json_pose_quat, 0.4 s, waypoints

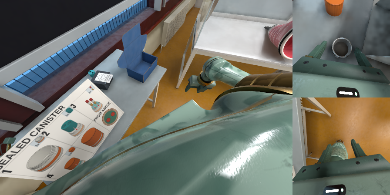R 225 -430 997, 14 -10 -99, -60 -80 0, 60. L 421 412 875, 43 -52 -74, -78 -63 0, 89. Base. Camera 88 -33 1477, 42 -25 -87, -50 -86 0
{"right": {"position": [0.225, -0.430, 0.997], "rotation": [0.025, 0.946, -0.313, 0.083], "gripper": 0.060}, "left": {"position": [0.421, 0.412, 0.875], "rotation": [0.155, 0.841, -0.402, 0.327], "gripper": 0.089}, "base": [0.000, 0.000, 0.000]}

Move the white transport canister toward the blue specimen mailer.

{"left": {"position": [0.421, 0.412, 0.876], "rotation": [0.155, 0.842, -0.401, 0.326], "gripper": 0.026}}
